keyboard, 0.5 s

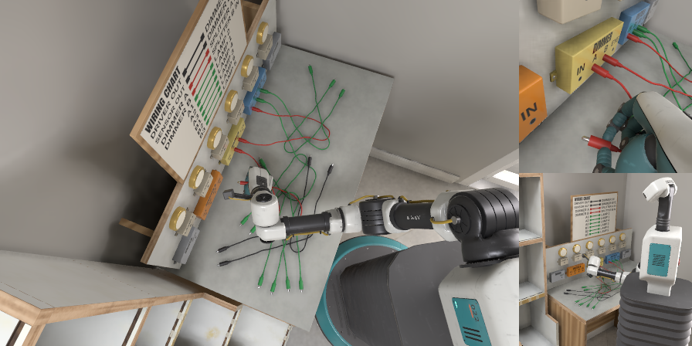R -110 1165 312, -37 92 7, 19 1 98, 1, tips 17 34 106, 18 56 108, 7 45 63, -10 43 56, -22 42 51. Base. Camera 1985, -6 96 29, 100 6 0

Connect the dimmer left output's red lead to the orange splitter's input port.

> a26 r15 s20 k6 e11 j6 x1 index 0 -1 -1
